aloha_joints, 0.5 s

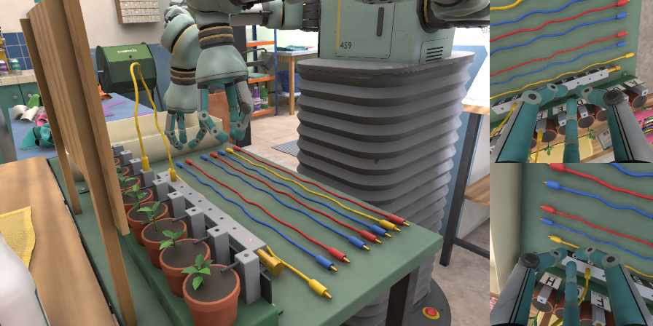R joints 92 28 -102 95 -130 109 135, 520 -168 99, 2 -21 -98, 21 96 -20, 16, tips 0 -16 147, 14 8 146, -14 8 147. L joints 97 12 -96 85 -128 120 137, 521 52 170, 1 20 -98, -27 94 19, 15, tips 0 15 146, 13 -8 146, -14 -7 146. Torso joints 332. Base. Camera 826 552 348, -51 -77 -38, -82 57 -5
[1.692, 0.204, -1.668, 1.482, -2.240, 2.099, 2.388, 0.10, 0.000, 0.015, 0.146, 0.013, -0.008, 0.146, -0.014, -0.007, 0.146, 1.612, 0.481, -1.775, 1.666, -2.272, 1.906, 2.361, 0.11, 0.000, -0.016, 0.147, 0.014, 0.008, 0.146, -0.014, 0.008, 0.147, 0.332, 0.000, 0.000, 0.000]

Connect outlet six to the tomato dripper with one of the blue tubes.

[1.688, 0.250, -2.063, 1.530, -2.362, 2.134, 2.173, 0.11, 0.000, 0.015, 0.146, 0.014, -0.008, 0.146, -0.014, -0.007, 0.146, 1.664, 0.281, -2.099, 1.576, -2.389, 2.037, 2.187, 0.11, 0.000, -0.016, 0.147, 0.014, 0.008, 0.146, -0.014, 0.007, 0.146, 0.332, 0.000, 0.000, 0.000]
